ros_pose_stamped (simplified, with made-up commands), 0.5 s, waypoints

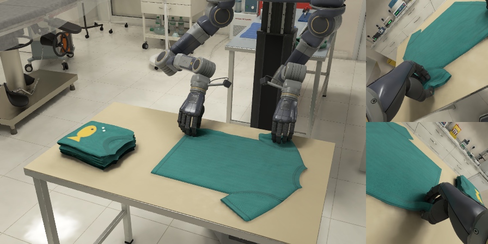R 480 -154 15, 4 0 -100, 100 0 4, 28, tips 15 26 124, 21 69 125, 4 69 125, -13 66 122, -27 69 109. L 410 134 16, 3 -1 -100, -100 0 -3, 25, tips 15 -28 124, 21 -67 126, 4 -69 125, -12 -65 122, -27 -67 110. Base. Camera 1663 326 729, -81 -36 -47, -40 92 -1
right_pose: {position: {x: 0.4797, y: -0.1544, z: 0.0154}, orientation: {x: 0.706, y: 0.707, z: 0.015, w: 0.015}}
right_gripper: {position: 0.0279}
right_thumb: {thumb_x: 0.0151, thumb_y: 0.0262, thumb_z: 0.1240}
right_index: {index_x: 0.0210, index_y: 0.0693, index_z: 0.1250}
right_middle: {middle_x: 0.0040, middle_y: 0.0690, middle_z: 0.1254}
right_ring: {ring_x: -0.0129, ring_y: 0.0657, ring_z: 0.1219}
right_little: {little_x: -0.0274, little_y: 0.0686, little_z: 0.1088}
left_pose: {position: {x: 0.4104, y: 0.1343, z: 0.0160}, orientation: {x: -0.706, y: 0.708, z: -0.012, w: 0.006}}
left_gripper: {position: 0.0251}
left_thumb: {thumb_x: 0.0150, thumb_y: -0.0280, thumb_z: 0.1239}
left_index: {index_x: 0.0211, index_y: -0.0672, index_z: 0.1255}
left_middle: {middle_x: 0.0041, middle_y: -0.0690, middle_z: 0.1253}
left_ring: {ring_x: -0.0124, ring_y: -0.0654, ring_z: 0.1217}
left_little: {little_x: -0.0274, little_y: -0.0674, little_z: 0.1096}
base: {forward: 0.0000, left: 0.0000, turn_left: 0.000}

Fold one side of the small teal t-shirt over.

right_pose: {position: {x: 0.4797, y: -0.1545, z: 0.0105}, orientation: {x: 0.707, y: 0.707, z: 0.014, w: 0.015}}
right_gripper: {position: 0.0000}
right_thumb: {thumb_x: 0.0168, thumb_y: 0.0431, thumb_z: 0.1201}
right_index: {index_x: 0.0210, index_y: 0.0597, index_z: 0.1233}
right_middle: {middle_x: 0.0040, middle_y: 0.0612, middle_z: 0.1239}
right_ring: {ring_x: -0.0128, ring_y: 0.0622, ring_z: 0.1218}
right_little: {little_x: -0.0271, little_y: 0.0643, little_z: 0.1088}
left_pose: {position: {x: 0.4106, y: 0.1343, z: 0.0123}, orientation: {x: -0.706, y: 0.708, z: -0.011, w: 0.006}}
left_gripper: {position: 0.0025}
left_thumb: {thumb_x: 0.0166, thumb_y: -0.0434, thumb_z: 0.1194}
left_index: {index_x: 0.0202, index_y: -0.0577, index_z: 0.1232}
left_middle: {middle_x: 0.0041, middle_y: -0.0642, middle_z: 0.1235}
left_ring: {ring_x: -0.0124, ring_y: -0.0627, ring_z: 0.1216}
left_little: {little_x: -0.0274, little_y: -0.0644, little_z: 0.1096}
base: {forward: -0.0001, left: 0.0001, turn_left: 0.000}
